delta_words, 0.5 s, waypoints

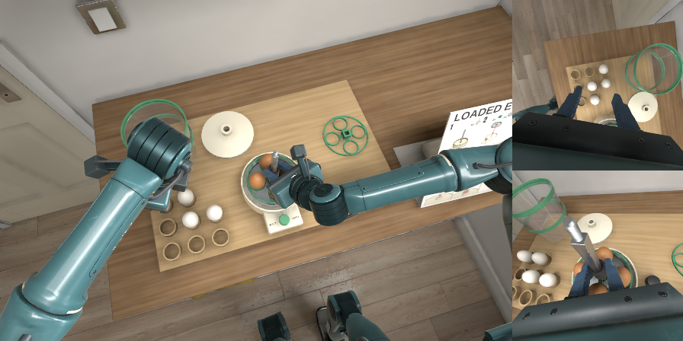R 32 665 258, -43 68 59, 81 0 59, 27. L -192 528 167, -32 95 4, 13 0 99, 55. Base. Camera 1682, -2 93 36, 100 2 0

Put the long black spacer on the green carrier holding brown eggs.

R down 8 tipaway 0 close 27
